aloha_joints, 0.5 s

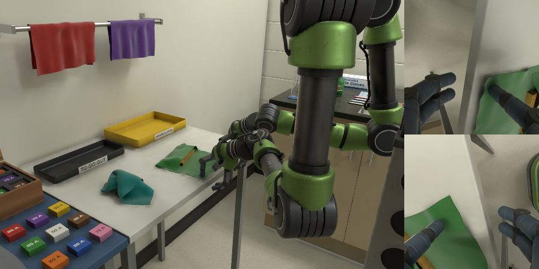R joints -16 -22 120 -29 -46 -142, 448 -166 11, 32 0 -95, -93 18 -31, 69, tips 0 -44 146, 12 42 147, -12 43 147. L joints -52 -12 106 -61 -59 -107, 433 -12 0, 47 0 -88, 88 7 47, 42, tips 0 30 145, 12 -29 147, -12 -29 147. Torso joints 660. Base. Camera -88 822 549, 52 -77 -37, -83 -56 2
[-0.908, -0.215, 1.857, -1.071, -1.036, -1.870, 0.33, 0.000, 0.030, 0.145, 0.012, -0.029, 0.147, -0.012, -0.029, 0.147, -0.287, -0.381, 2.091, -0.509, -0.799, -2.477, 0.55, 0.000, -0.044, 0.146, 0.012, 0.042, 0.147, -0.012, 0.043, 0.147, 0.660, 0.000, 0.000, 0.000]

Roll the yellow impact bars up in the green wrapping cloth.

[-0.908, -0.215, 1.857, -1.067, -1.036, -1.872, 0.32, 0.000, 0.028, 0.145, 0.012, -0.029, 0.147, -0.012, -0.029, 0.147, -0.281, -0.367, 2.057, -0.502, -0.789, -2.478, 0.56, 0.000, -0.044, 0.146, 0.012, 0.044, 0.147, -0.012, 0.044, 0.147, 0.660, 0.000, 0.000, 0.000]
